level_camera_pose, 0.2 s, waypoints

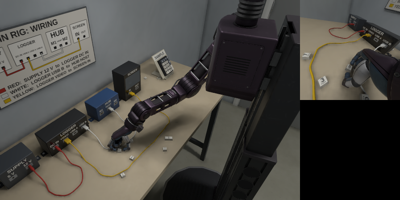R -126 731 557, 1 92 -40, -100 0 -3, 16, tips 14 19 90, 14 59 92, 5 36 62, -8 34 55, -18 33 50. Base. Camera 730, 0 63 78, 100 0 0
R468683389501592460400500497016t500500500i500500500m500500500r500500500l500500500 B500500500

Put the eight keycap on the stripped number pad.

R468683389501592460400500497010t500504500i500495500r500500499
